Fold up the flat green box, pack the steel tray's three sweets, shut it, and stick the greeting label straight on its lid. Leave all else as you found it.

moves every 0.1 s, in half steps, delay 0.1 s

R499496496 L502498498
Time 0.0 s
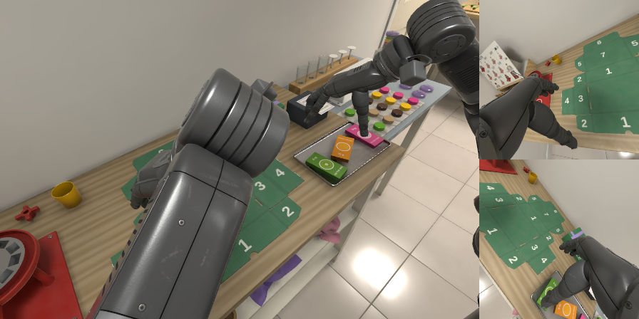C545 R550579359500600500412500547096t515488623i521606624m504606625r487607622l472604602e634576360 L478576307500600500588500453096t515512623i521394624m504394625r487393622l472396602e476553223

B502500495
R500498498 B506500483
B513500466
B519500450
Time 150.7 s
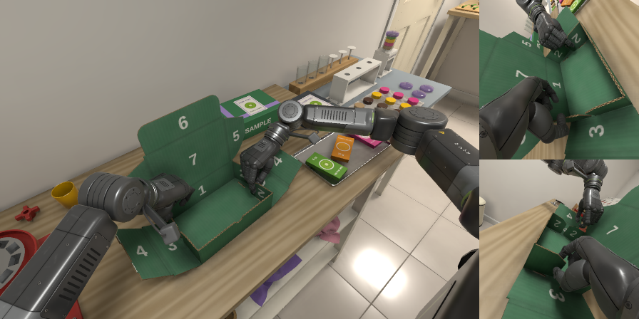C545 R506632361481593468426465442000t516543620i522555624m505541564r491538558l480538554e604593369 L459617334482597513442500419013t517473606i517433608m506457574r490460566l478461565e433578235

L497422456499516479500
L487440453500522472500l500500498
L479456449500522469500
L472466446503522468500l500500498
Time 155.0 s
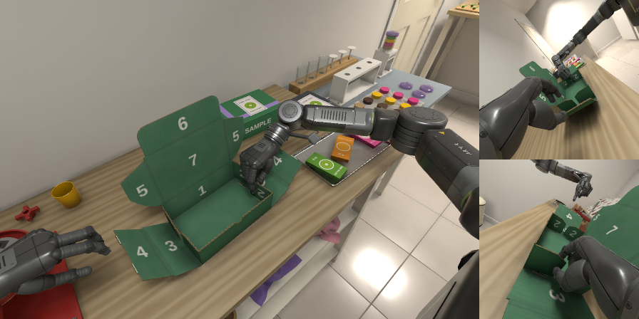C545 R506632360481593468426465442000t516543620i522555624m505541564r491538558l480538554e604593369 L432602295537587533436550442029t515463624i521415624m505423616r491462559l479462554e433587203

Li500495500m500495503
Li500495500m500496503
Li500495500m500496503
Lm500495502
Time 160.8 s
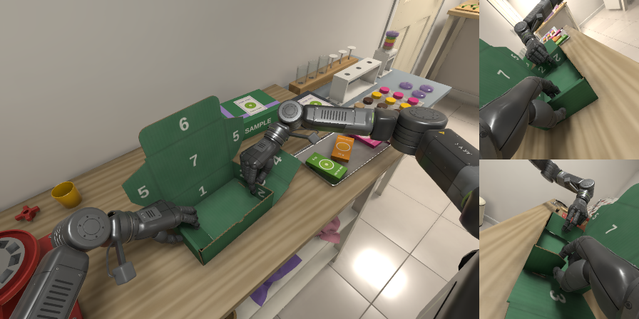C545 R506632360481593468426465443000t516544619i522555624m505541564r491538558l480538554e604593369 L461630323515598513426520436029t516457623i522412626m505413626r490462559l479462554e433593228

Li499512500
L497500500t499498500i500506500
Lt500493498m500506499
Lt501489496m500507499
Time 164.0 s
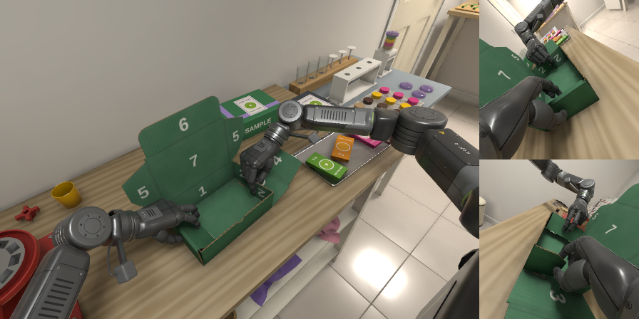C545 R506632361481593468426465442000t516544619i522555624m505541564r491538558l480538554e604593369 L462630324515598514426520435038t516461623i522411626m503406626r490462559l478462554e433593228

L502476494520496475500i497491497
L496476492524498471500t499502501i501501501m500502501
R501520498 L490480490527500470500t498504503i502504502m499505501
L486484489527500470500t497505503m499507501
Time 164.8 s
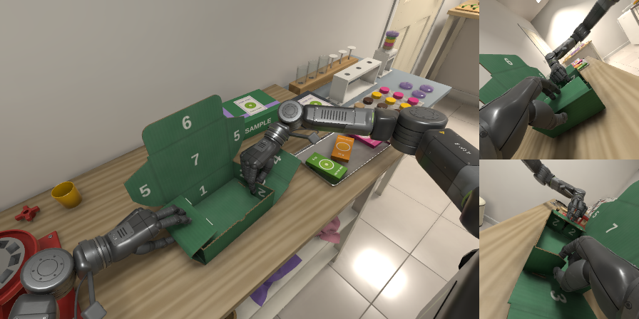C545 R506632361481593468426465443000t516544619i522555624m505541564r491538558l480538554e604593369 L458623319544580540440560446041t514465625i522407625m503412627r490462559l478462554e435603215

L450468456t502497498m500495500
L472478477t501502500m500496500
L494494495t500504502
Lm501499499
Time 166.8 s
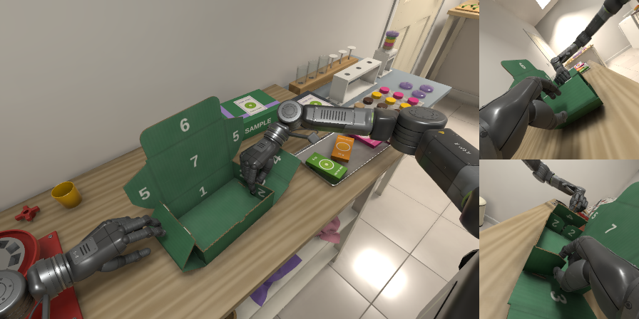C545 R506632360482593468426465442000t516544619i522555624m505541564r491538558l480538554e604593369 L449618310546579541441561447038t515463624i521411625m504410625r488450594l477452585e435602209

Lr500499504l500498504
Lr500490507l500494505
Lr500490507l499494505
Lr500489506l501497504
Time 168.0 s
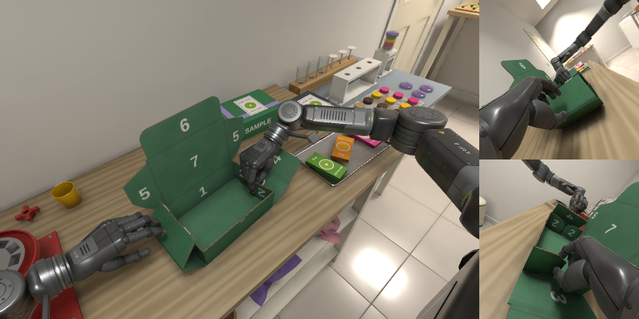C545 R506632360482593468426465442000t516544619i522555624m505541564r491538558l480538554e603593369 L449618310546579541441561447038t515464624i521411625m504410625r488424614l477444599e435602209

Lr500505503l500502502
Lr500496503l498495503
Lr500494502l500496503
Lr500491502l500494502
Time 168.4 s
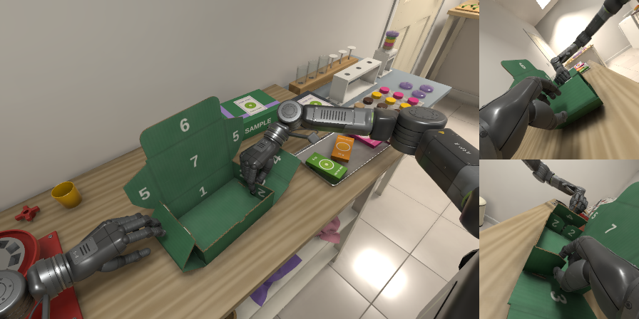C545 R506632360482593468426465442000t516544619i522555624m505541564r491538558l480538554e603593369 L449618310546579541441561447038t515464624i521411625m504410625r488424618l477442603e435602209

Lr500493502l501496502
Lr499495502l500496502
Lr499495501l500497502
Ll500497502
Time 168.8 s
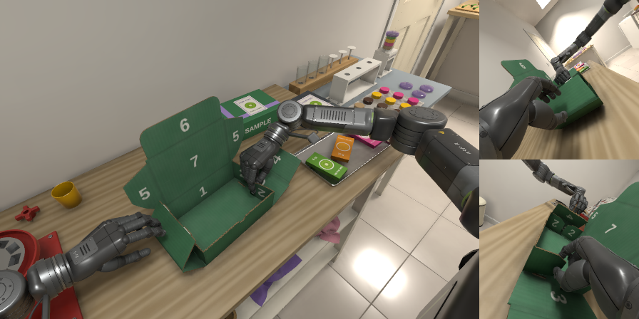C545 R506632360482593468426465442000t516544619i522555624m505541564r491538558l480538554e603593369 L449618310546579541441561447038t515464624i521411625m504410625r488412621l477434606e435602209

Ll500496502
Ll500496501
Ll499495501
Ll499495501
hold
Ll500496501
Ll498493500
Ll499493500
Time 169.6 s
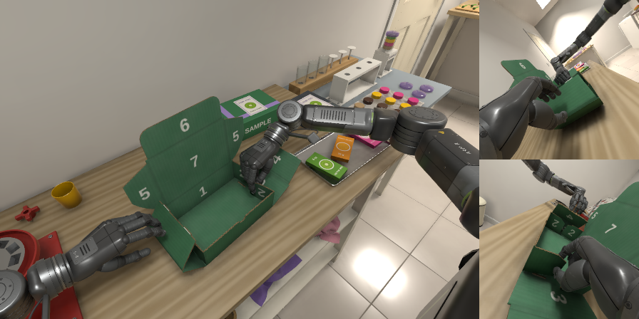C545 R506632360482593468426465442000t516544619i522555624m505541564r491538558l480538554e603593369 L449618310546579541441561447038t515464624i521411625m504410625r487410621l475423610e435602209

Ll499493499
Ll500495500
Ll500496500
Ll500496499
Ll499494498
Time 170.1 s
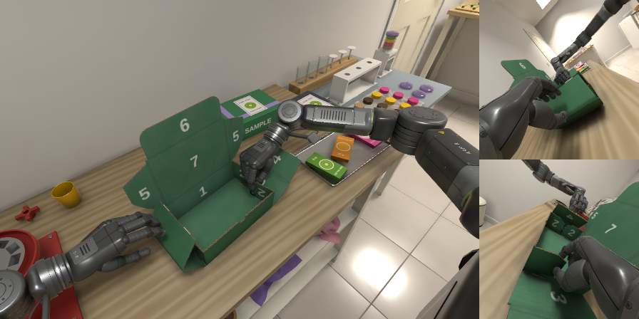C545 R506632360482593468426465442000t516544619i522555624m505541564r491538558l480538554e603593369 L449618310546579541441561447038t515464624i521411625m504410625r487410621l474413610e435602209

Ll499494498
Ll499498500
Ll500499500
Ll500498500
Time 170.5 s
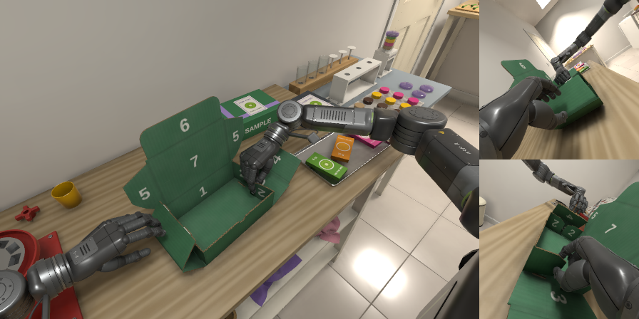C545 R506632360482593468426465442000t516544619i522555624m505541564r491538558l480538554e603593369 L449618310546579541441561447038t515464624i521411625m504410625r487410621l473407608e435602209

hold
Ll499498499
hold
L507514498500496500500
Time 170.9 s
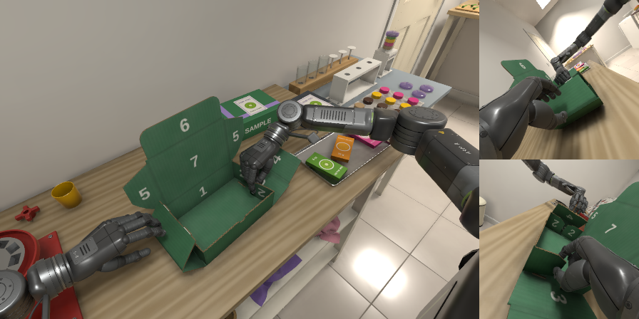C545 R506632360482593468426465442000t516544619i522555624m505541564r491538558l480538554e603593369 L449618310546579541441561447038t515464624i521411625m504410625r487410621l473406607e435602209

L514534496500494500500
L519544502l501501501e504510485
L521540512500498500500
L528520529l501500500
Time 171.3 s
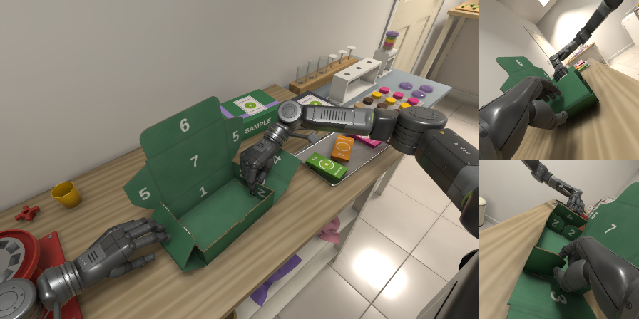C545 R506632360482593468426465442000t516544619i522555624m505541564r491538558l480538554e603593369 L451623310545579542443562446038t515464624i521411625m504410625r487410621l472406607e436603206

L539500540501500498500l500499500
L549488548
L547490547499500502500m499501501
L538496536491500508500
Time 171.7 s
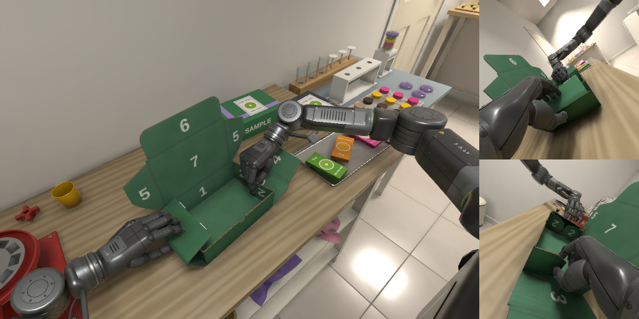C545 R506632360482593468426465442000t516544619i522555624m505541564r491538558l480538554e604593369 L458625317545578543443562446039t515464624i521411625m504410625r487410621l473405607e436605211

L524502525484500516500t500496499e491472526
L513508516479500522500t500493497
L510512510477500525500m501500499
L509516508477500525500t500495497m502501498
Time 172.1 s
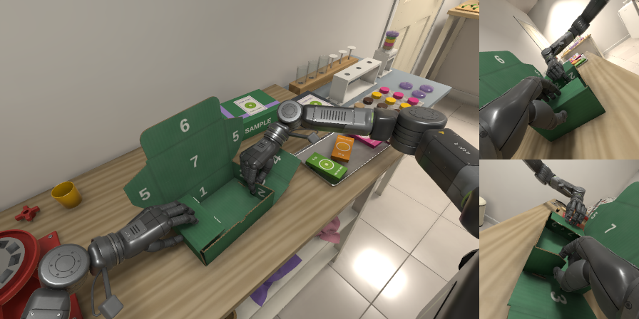C545 R506632360482593468426465442000t516544619i522555624m505541564r491538558l480538554e603593369 L463625322537586535438551441036t516461623i521410625m503410626r487410621l473406607e434601217

L506518508475500524500t500496497
L508524509474500525500i499501500m501502498
L510526510471500528500t501498499m500501500
L509530508473500530500t502498500i499502500m499500502e498466540
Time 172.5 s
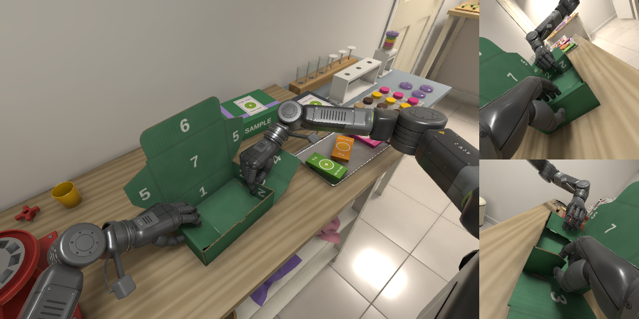C545 R506632360482593468426465442000t516544619i522555624m505541564r491538558l480538554e603593369 L464629322521596520431529434032t515458620i521410625m505411624r487410621l473406607e433595223

L509528508476500527500e500468541
L508528506481500520500
L505522507484500516500
L503516503491500508500
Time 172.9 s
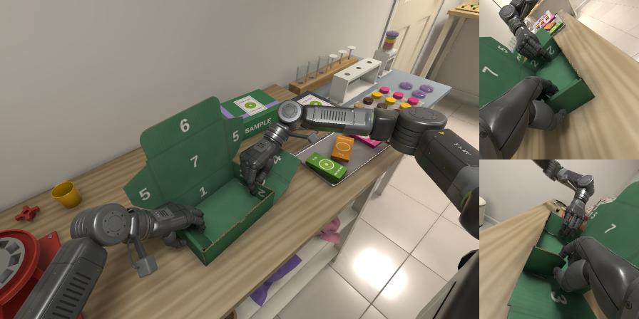C545 R506632360482593468426465442000t516544619i522555624m505541564r491538558l480538554e603593369 L464633323505600505428507431034t517460621i520411625m504411626r487410621l473406607e433589230

L503508503
hold
hold
Lt499494501i501512500m500512500r500512500l497500500
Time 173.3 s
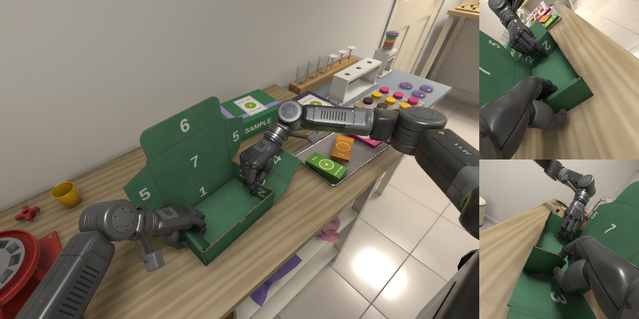C545 R506632360482593468426465442000t516544619i522555624m505541564r491538558l480538554e604593369 L464636323500600500428500430034t517460622i520411625m504411626r487410621l473406607e433588232

Lt498492500i501514500r499512501l495509503
Lt498491499i501511500r498516498l497515504
Lt498489497i500503500m499502500r499516497l498515503
Lm499500500r500515497l500515502
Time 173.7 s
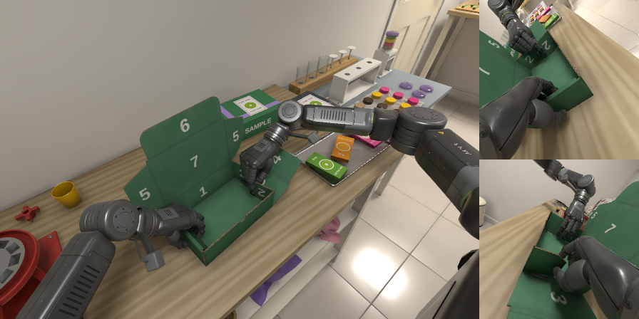C545 R506632360482593468426465442000t516544619i522555624m505541564r491538558l480538554e604593369 L464636323500600500428500431026t516460624i521420626m504419626r486421622l469418611e433588233

Lt499490497i500500501m500498500r500515496l501515500
Lt499491498i500506500m500503500r501515496l502515500
Lt500490497r501515496l502515499
L497504500500498500500r502512497l503515499
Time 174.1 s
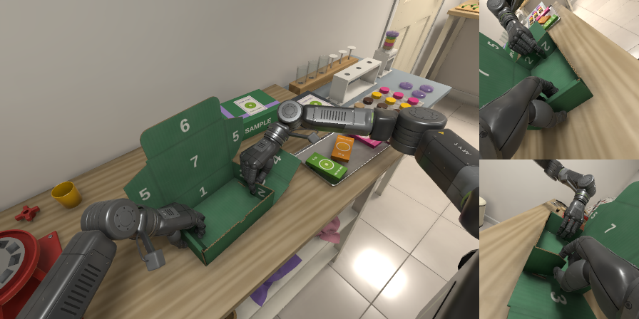C545 R506632360482593468426465442000t516544619i522555624m505541564r491538558l480538554e603593369 L465636323500600500427500431027t515462625i521421626m504419626r484427620l469430613e433588233

hold
hold
hold
Lt502487496i500507500m501507499r503507502l501498500
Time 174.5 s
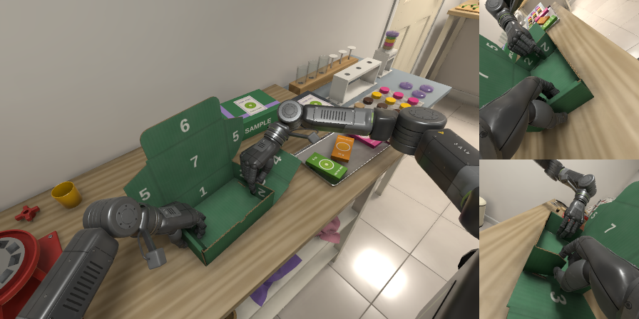C545 R506632361482593467426465442000t516544619i522555624m505541564r491538558l480538555e603593369 L465635323499600500426499432026t515465626i521426626m503423626r484431620l468435613e433588234

Li501508501m500508502r502508501l498494500
Li501516496m500515495r502508500
Lm500515495r501510498l498496500
hold
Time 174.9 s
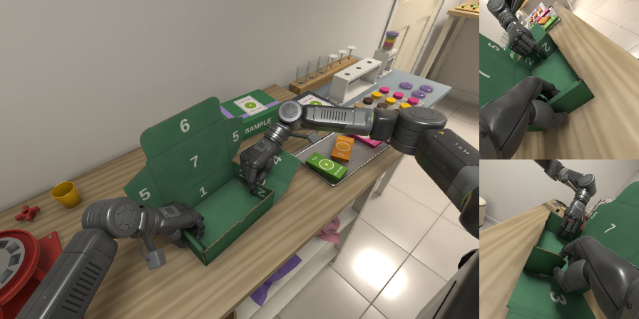C545 R506632361482593467426465442000t516544619i522555624m505541564r491538558l480538554e603593369 L465635324499600501427500431021t516465626i523429626m503429626r485431623l467430613e433588233

Lt500485496i500511497m501510497
Li500508498m501507498r501505499
Lt499486496m500505499
Lr501505499
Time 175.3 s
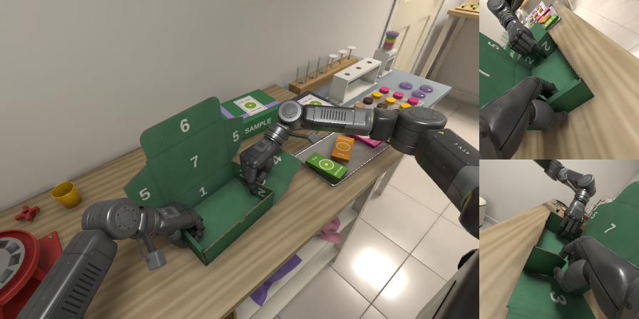C545 R506632361482593467426465442000t516544619i522555624m505541564r491538558l480538554e603593369 L465635323499600500428500431015t516463625i524434625m504434625r486435622l467428613e433588233

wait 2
Lt501487496i498508499m500511498r502513496l500494499
Li498510498m501513495r502515494l503507500
Lr502514494l505513500
Lt501486496i499507499m501509496r502510495l503511500
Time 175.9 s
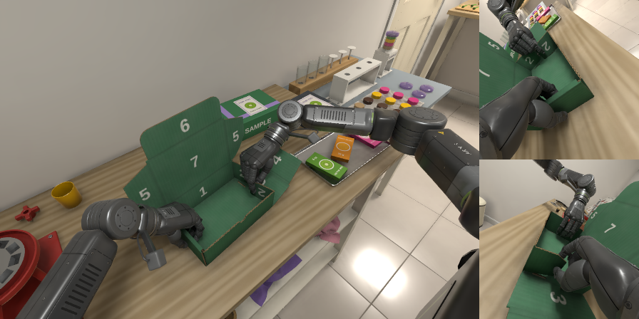C545 R506632361481593467426465442000t516544619i522555624m505541564r491538558l480538554e603593369 L465635323499600500428500431012t516463625i522436625m504437625r486438621l468429613e433588233

Lm500505498r501507497l502505499
Li499505499m500507497r501505498l501503500
Li499506498l501503499
Li499507498l502505499
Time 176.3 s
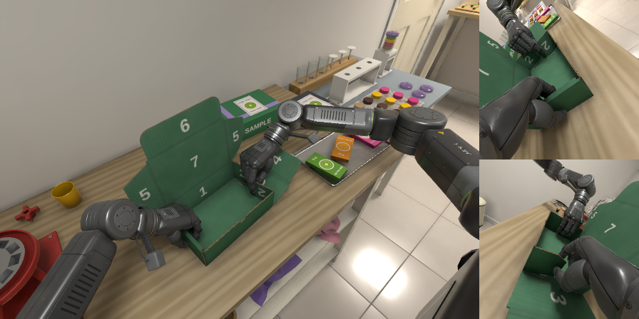C545 R506632361481593467426465442000t516544619i522555624m505541564r491538558l480538554e604593369 L465636323499600500428499431005t516461625i521441624m504442623r487442619l472442612e433588233

hold
hold
L500508503493498505500r501507497l502504499
L502512504490498510500r501509496
L503518505486498514500
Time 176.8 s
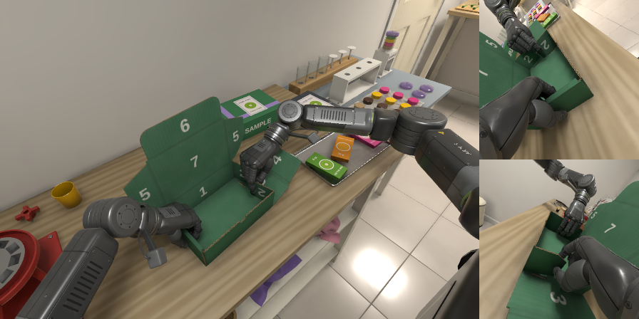C545 R506632361482593468426465442000t516544619i522555624m505541564r491538558l480538554e604593369 L465636323497600497428496431005t516463625i521443624m504443623r487444619l474444612e433588234

L502524504486498514500t501486496m500504498r501509496l501502499
L500526503487498513500i499505499r501507497
L499526502490500510500t500483495m500501500r501505498
L497522497492500506500
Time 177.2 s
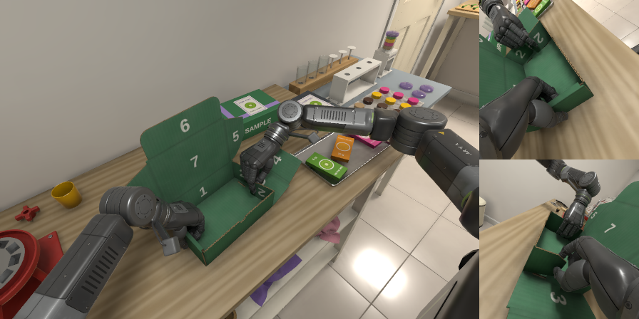C545 R506632361482593467426465442000t515544619i522555624m505541564r491538558l480538554e603593369 L465637324488599489429484431005t516465626i520446624m504446621r487447617l475447611e435585240

L497520497497498500500
L495518496506498489500t501483495m500502500
L494516495512500482500m500504499
L494516495510500485500m500506498
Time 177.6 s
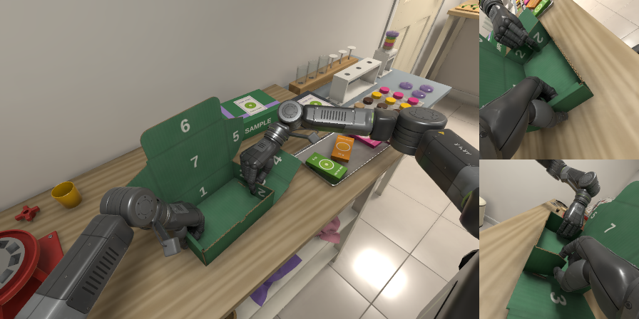C545 R506632361482593467426465443000t515544619i522555624m505541564r491538558l480538554e603593369 L465638324488599490429485431005t515465626i520446624m504445621r488447617l475447611e435585239

Lt500482495m500506498
Li500504499
L497516497498498499500t499482495i499505499
hold
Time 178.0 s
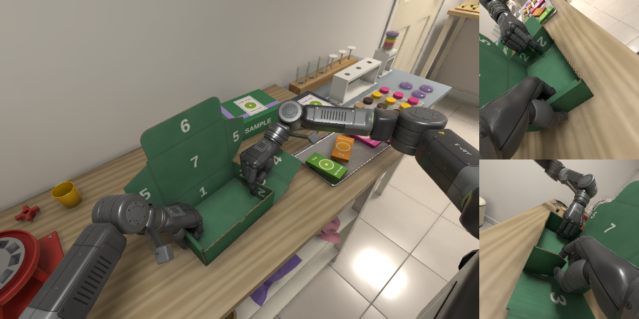C545 R506632361481593467426465443000t515544619i522555624m505541564r491538558l480538554e603593369 L465638324494600495428493431004t515465626i520446624m504446622r488447617l475446611e434588236

hold
L495506496504500493500
L494498495507500488500
L493496496508498491500
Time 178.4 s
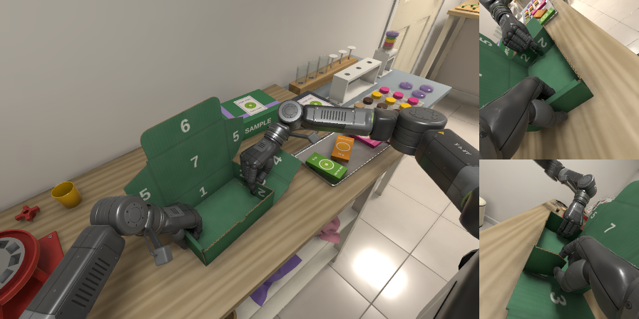C545 R506632361482593467426465443000t515544619i522555624m505541564r491538558l480538554e603593369 L465637324495600496428494431004t515465626i519446625m503446622r488447617l475446611e434588236

hold
L496498499501498498500
hold
hold
Lt501509500i499493500m500492499r500491500l500490501
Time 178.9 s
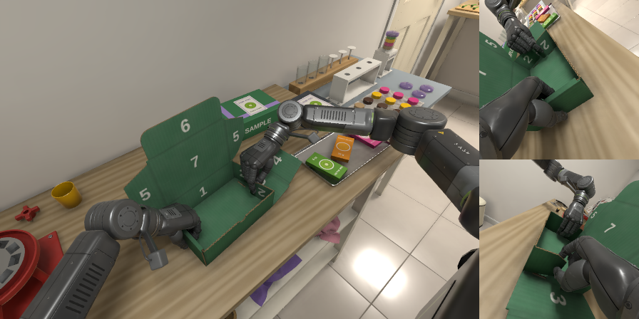C545 R506632361482593467426465442000t515544619i522555624m505541564r491538558l480538554e604593369 L465637324499600499428499431005t515465626i519445625m503445623r487446618l475446611e434589234

Lt501513499i498493500r502493499l500491501
Li497493500m501492499r502493499l501491500
L500500500t500505500i498493500m500491499r501490501l501491500
Lt500495500i502493500m500489502r499487503l500494499
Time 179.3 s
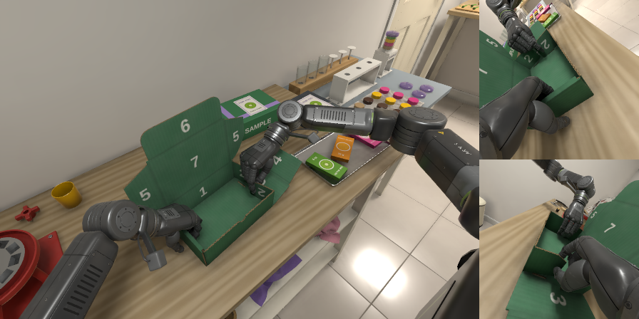C545 R506632361481593467426465443000t515544619i522555624m505541564r491538558l480538554e604593369 L464637323500600500428499430024t516476626i516438625m504437622r489438617l475436611e433589233

Lt500491499i504491500m500491503r498490504l499494499
Lt500492499m500496503l498495499
Lm500499502l498495499
Lt499497499l498496499
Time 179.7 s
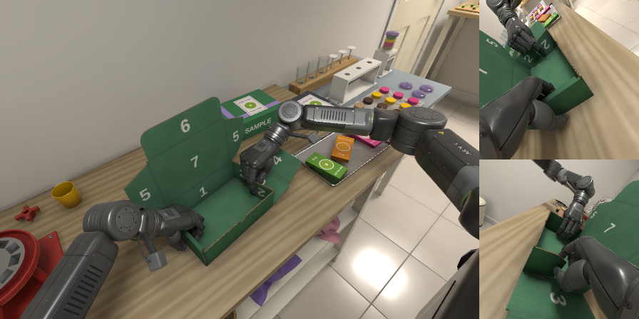C545 R506632361481593467426465443000t515544619i522555624m505541564r491538558l480538554e604593369 L465637323500600500428500430025t516468625i520428625m504427624r487427621l474428610e433589233

Li501499501
hold
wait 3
L501498498
hold
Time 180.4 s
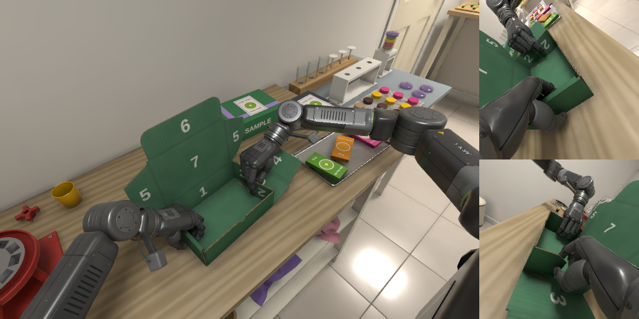C545 R506632361481593468426465443000t515544619i522555624m505541564r491538558l480538554e604593369 L465637323500600500428500430024t515466624i521427626m504427625r487427621l473425610e433589233

hold
L499500502
hold
L500500500
L502482501e498482499
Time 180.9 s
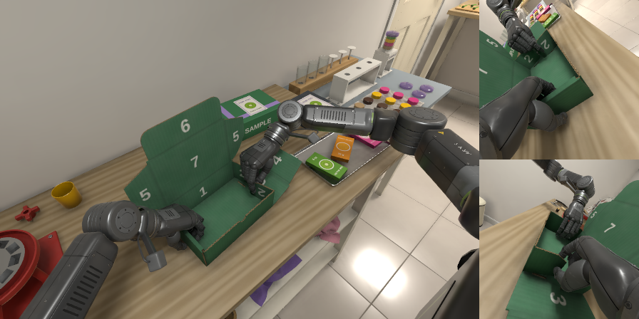C545 R506632361481593468426465443000t515544619i522555624m505541564r491538558l480538554e604593369 L465637323500600500428500430024t515466624i521427626m504427625r487427621l473425610e433589233

L502450501
L502424504
L503418503
L491428495
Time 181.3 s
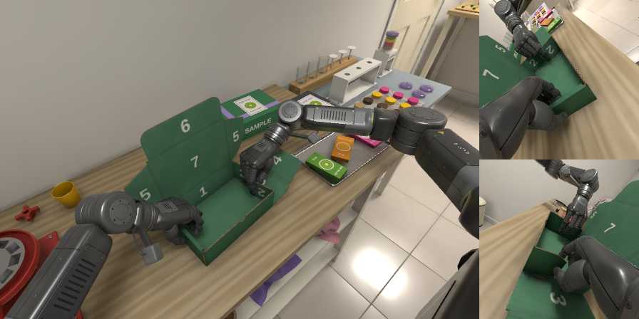C545 R506632361481593468426465443000t515544619i522555624m505541564r491538558l480538554e604593369 L465631323500600500428500430024t515466624i521427626m504427625r487427621l473425610e433585233

L467444480
L461470475
L476500485
L494516498
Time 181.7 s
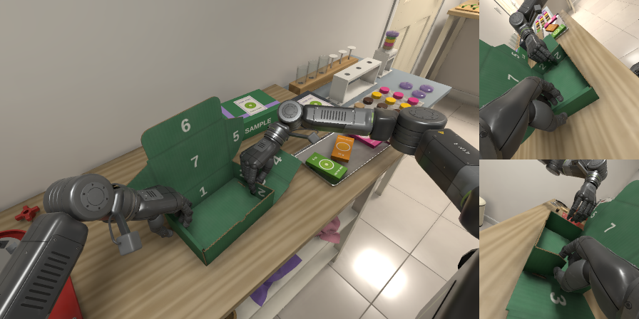C545 R506632361481593468426465443000t515544619i522555624m505541564r491538558l480538554e604593369 L460617320500600500428500430024t515466624i521427626m504427625r487427621l473425610e433581231

L500520503
L502518501
L500522500
L498526499i500498500
